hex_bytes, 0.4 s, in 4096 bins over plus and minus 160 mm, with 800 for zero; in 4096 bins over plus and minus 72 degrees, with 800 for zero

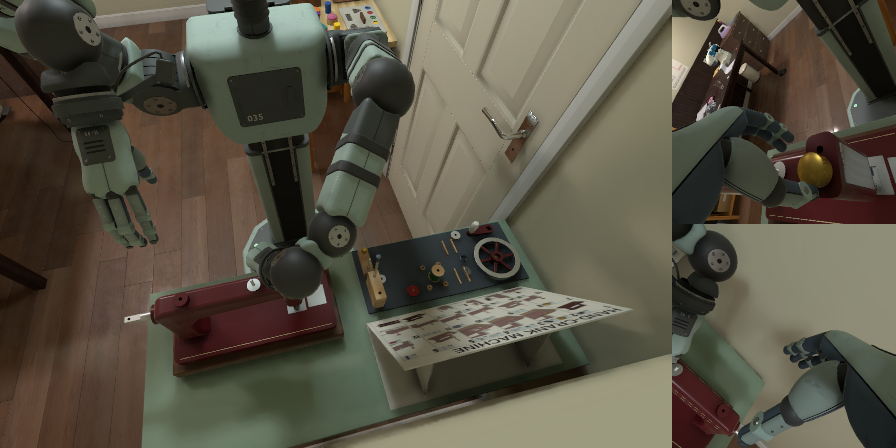R -247 371 260, 0 100 0, 24 0 -97, 81, tips 13 -10 103, 18 89 104, 3 90 105, -11 90 102. L -116 601 269, -1 100 2, 72 2 -70, 46, tips 12 -6 104, 20 -65 105, 5 -65 105, -8 -34 55. Base. Camera 849, 0 85 53, 100 0 0

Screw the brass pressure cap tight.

7EB7F47FF8008008000008008008008008008008008008008008008008E977480C80080080099A80B7BD7FC8008008008008008008008008008037FE7FF
